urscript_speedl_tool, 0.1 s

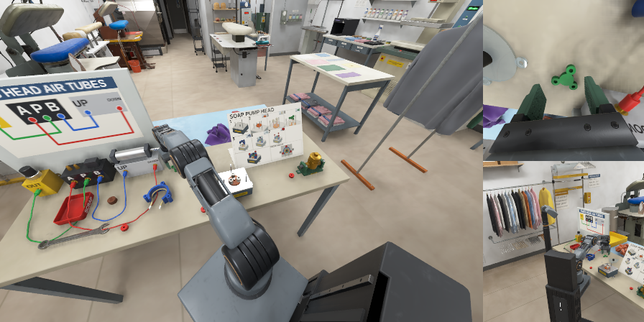R -360 624 608, 0 100 0, -73 0 -69, 67. Base. Head -48 45. Camera 665, 0 71 70, 100 0 0

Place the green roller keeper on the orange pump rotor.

speedl(in_tool([0.013, 0.002, 0.083, 0.00, 0.00, 0.00]), a=5)
rq_move(74)
set_base([0.000, 0.000, 0.00])
set_head([0.00, 0.00])
